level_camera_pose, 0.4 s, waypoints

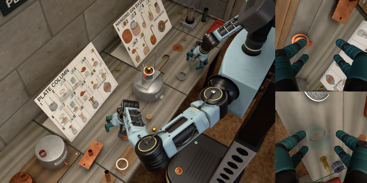R 334 1306 1130, -20 96 19, -69 -28 67, 58, tips 19 -37 131, 19 37 131, -19 37 131, -19 -37 131. L -97 1237 661, -30 95 9, -95 -31 6, 56, tips 19 36 131, 19 -36 131, -19 -36 131, -19 36 131. Base. Camera 1358, 0 82 58, 100 0 0
R583826533480596519431472567058t500500500i500500500m500500500r500500500 L476809415470595509405469506056t500500500i500500500m500500500r500500500 B500500500

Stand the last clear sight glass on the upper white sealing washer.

R584831533480596519431472567058i500501500r500499500
